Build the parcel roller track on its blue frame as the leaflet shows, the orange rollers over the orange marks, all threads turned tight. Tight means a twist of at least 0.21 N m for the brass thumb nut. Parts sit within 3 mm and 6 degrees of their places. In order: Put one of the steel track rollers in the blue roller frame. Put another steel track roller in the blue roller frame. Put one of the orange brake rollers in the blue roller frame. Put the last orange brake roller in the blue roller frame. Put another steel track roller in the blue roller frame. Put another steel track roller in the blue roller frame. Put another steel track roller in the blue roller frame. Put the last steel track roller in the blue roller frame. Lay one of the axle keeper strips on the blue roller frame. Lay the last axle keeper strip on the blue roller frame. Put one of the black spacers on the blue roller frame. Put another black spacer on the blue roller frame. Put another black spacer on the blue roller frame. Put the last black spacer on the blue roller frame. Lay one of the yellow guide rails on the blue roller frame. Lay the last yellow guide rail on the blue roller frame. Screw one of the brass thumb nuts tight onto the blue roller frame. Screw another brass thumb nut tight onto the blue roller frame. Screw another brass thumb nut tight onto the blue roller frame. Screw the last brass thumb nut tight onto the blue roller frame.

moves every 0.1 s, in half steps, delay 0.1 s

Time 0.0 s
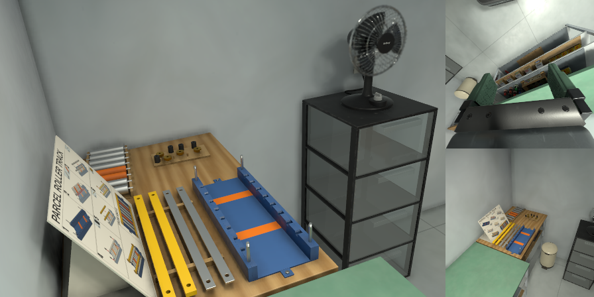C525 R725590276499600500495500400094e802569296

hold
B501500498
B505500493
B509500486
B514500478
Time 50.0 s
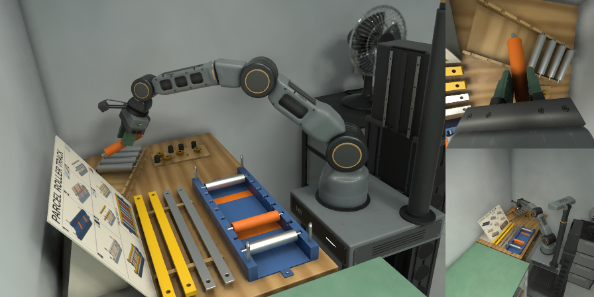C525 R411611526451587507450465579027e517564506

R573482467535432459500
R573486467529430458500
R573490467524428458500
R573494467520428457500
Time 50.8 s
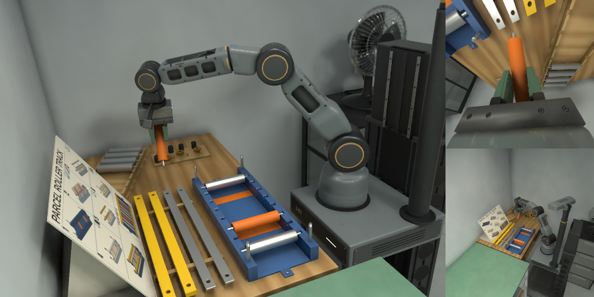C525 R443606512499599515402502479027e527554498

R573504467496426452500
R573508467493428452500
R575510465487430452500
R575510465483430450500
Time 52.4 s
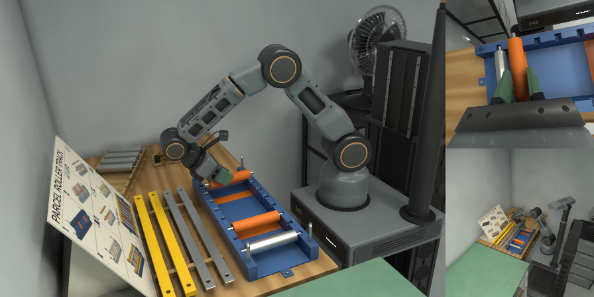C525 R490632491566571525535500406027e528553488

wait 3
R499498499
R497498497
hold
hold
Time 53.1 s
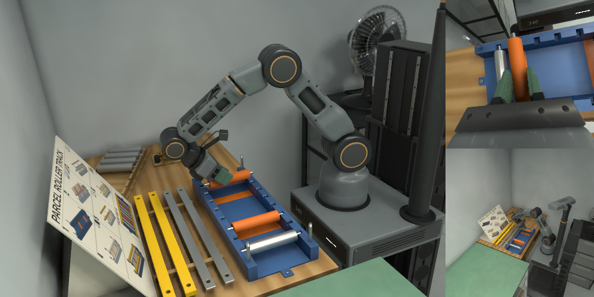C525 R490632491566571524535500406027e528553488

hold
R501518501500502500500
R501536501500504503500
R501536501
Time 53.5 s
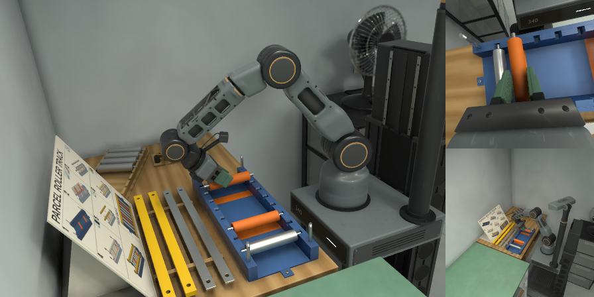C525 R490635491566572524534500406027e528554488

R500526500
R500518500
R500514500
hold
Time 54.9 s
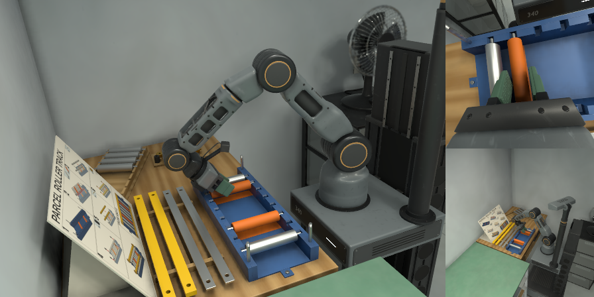C525 R490640491565572523533500406034e525555488

R468434516518522522500
R450440528529536533500
R437458538536548541500
R428474540535558546500
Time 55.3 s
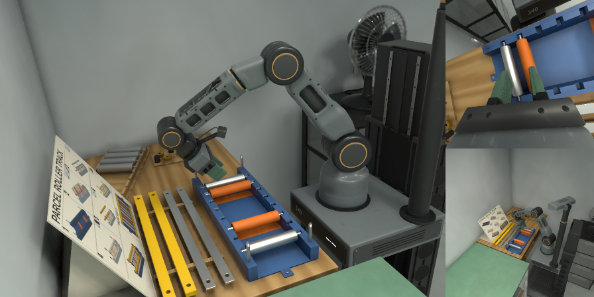C525 R484627494558578523517516403034e530552490

R428486540534560548500
R428490540531562548500
R428494540527564549500
R427496542521566549500
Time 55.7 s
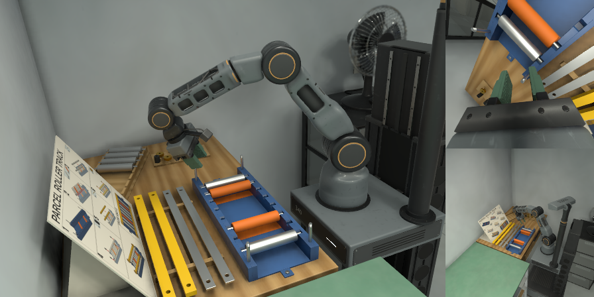C525 R468623503538590522465536414034e529552493

R427498542518566549500
R425500540513568548500
R427500539510570548500
R427502539504570548500
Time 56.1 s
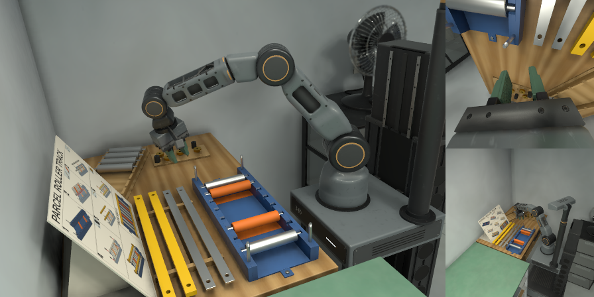C525 R452622512515597521417524450034e526554497

R425502540500570550500
R425502540496570548500
R425504540492570546500
R427506539486568546500
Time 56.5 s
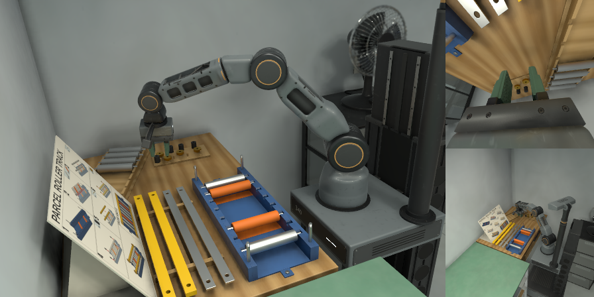C525 R436621521491598519400491501034e523558501

R428506540483568546500
R425506540477568546500
R425508540475566546500
R427512539470564544500
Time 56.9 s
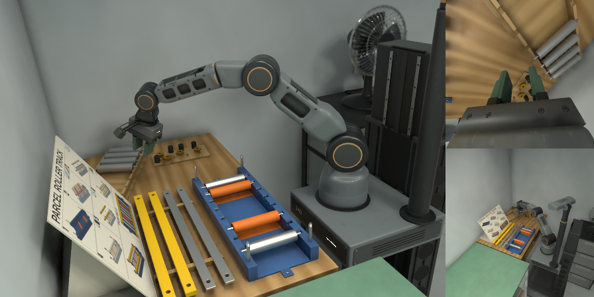C525 R420622529468593517423464552034e518563505

R427514539466564546500
R427522539461562546500
R430528539459558544500
R440538532464548537500
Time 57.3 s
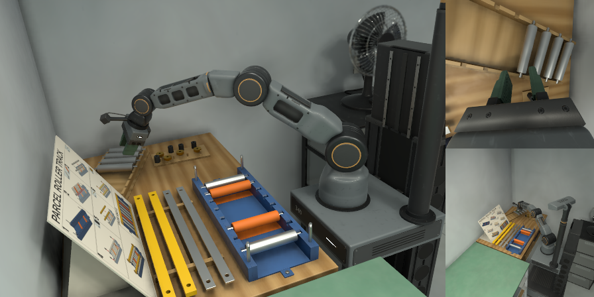C525 R404625538446583515470464589034e512572510

R455550523471532527500
R474544513483518516500
R489522505494508508500
hold
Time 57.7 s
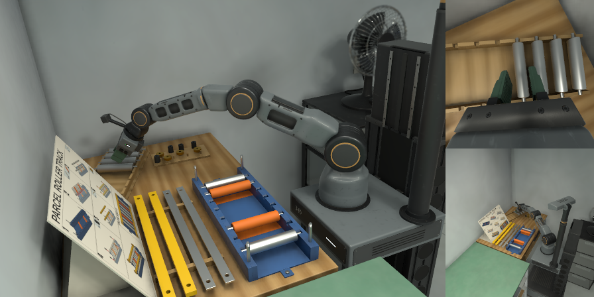C525 R394633544434574514501482598034e507582514

R501502499
hold
hold
R489522503
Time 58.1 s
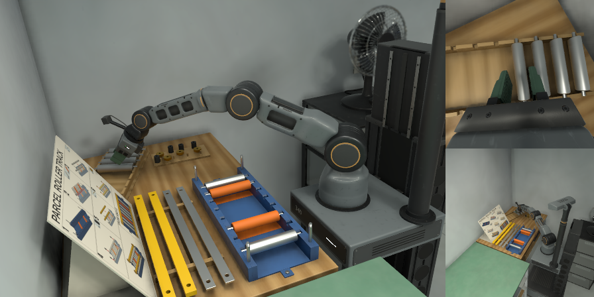C525 R394634544433573514502482598034e507582514

R479544506
R471548508
R471534508
R482520504
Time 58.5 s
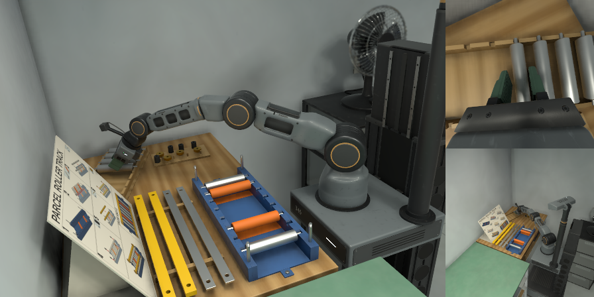C525 R390641545433573514502482598034e503592515

hold
hold
hold
R500500500500500500466
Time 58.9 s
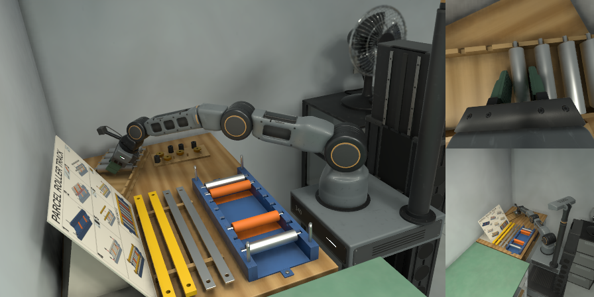C525 R387643546433573514502482598034e502598515

hold
hold
hold
hold
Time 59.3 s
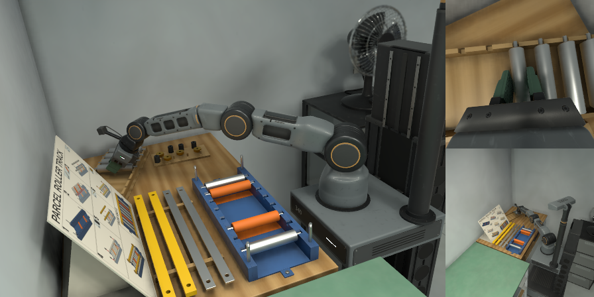C525 R387643545433573514502482598027e502598515

hold
R500496500
R500476500
R504452496501498499500
R525434482513486488500
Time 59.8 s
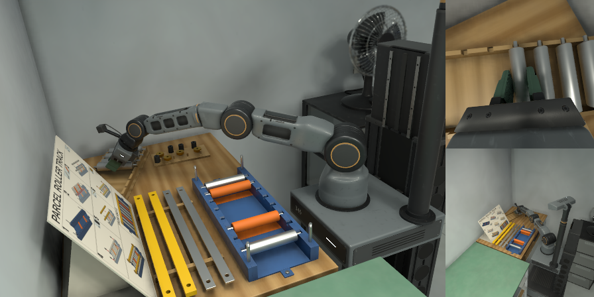C525 R388640545433573514502482598027e502597515

R548430469526470475500
R568440455536454466500
R582460447541444459500
R587476443539440457500
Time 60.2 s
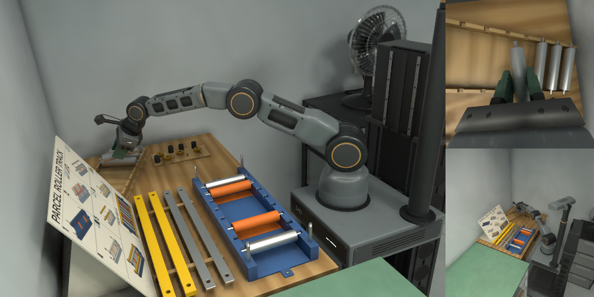C525 R399627538444582515472464589027e507581511

R588484442538438456500
R589488443534434454500
R589490443528432454500
R588494442524432453500
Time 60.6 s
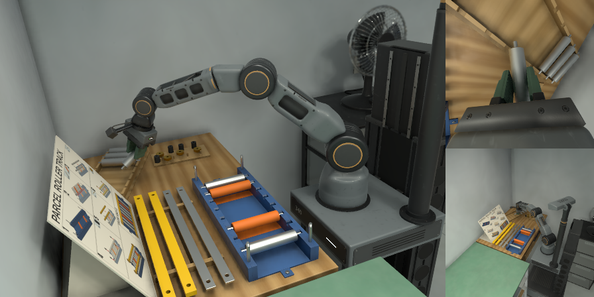C525 R418624526465592518425461553027e516565504

R588496442521430452500
R588498442517430454500
R589498443511430454500
R588498444507428452500
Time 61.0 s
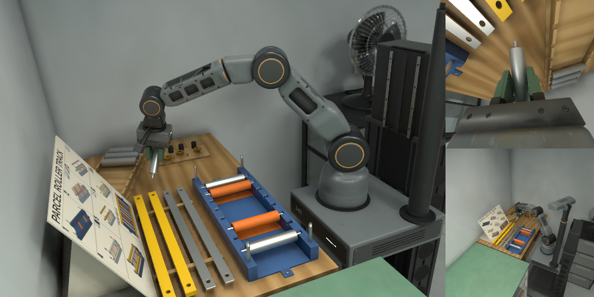C525 R437623513487597520401486502027e524556498

R588500444503428451500
R588502442499428452500
R588502442494430453500
R588500442490430452500
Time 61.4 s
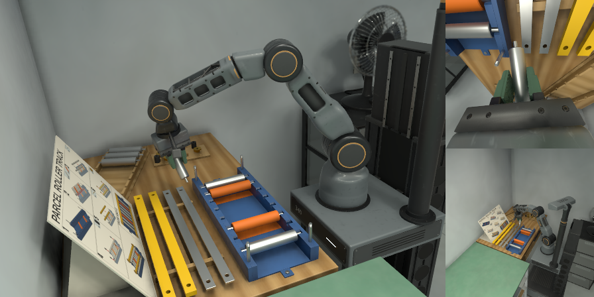C525 R456623501510597521415520450027e531551493

R588502442486430450500
R588504442480432450500
R588504442477434450500
R588508442473434451500
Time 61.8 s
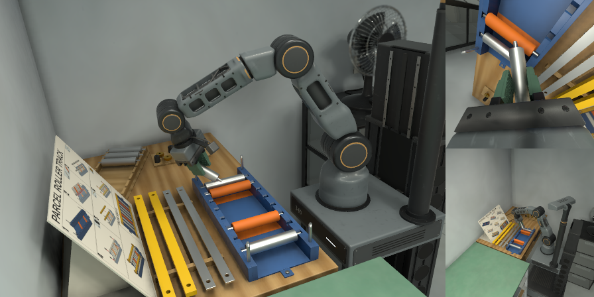C525 R475624489533592522462534414027e536548489

R587510443470436451500
R587516443466440452500
R581524446465446454500
R565534458470458462500
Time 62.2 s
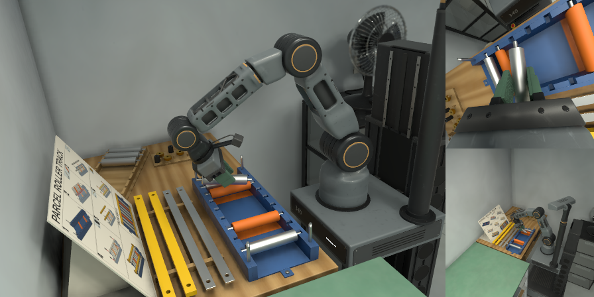C525 R494627477553581523516517403027e539547485

R545538472477472472500
R523526484486486485500
hold
hold
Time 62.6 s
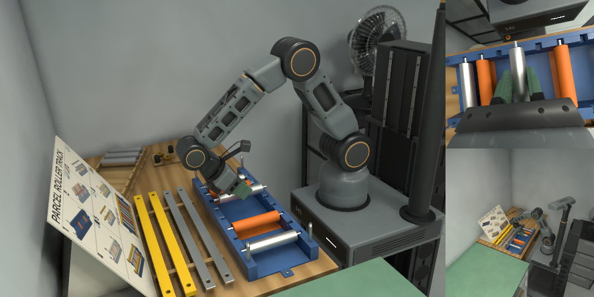C525 R502633471562575523535500406027e537548482

R500500500500500500500
R500504500
R501518501
R501534501
R500536500
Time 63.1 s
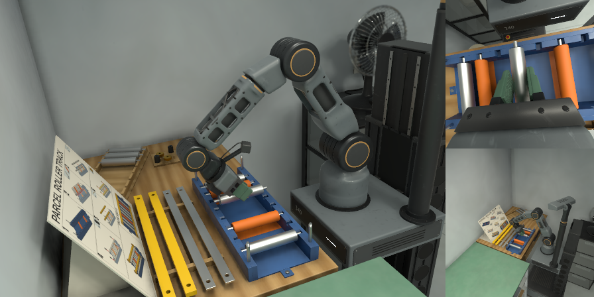C525 R502635471562575523535500406027e536549481

R500528500500500500500
R500518500
R500512500
R500508500
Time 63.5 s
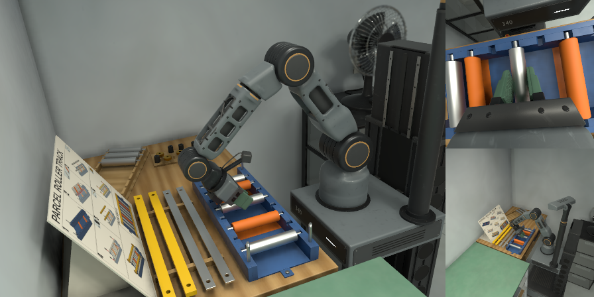C525 R502641472562575523535500406027e533551480

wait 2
R500502500501500499510
R500502500501500499507
hold
R500502500499500499500
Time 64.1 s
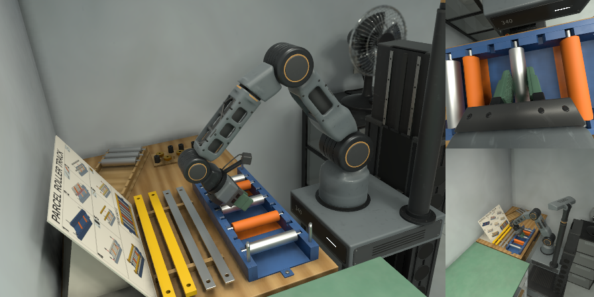C525 R502642471562575523535500406027e533551480

hold
hold
R501486501
R500464500
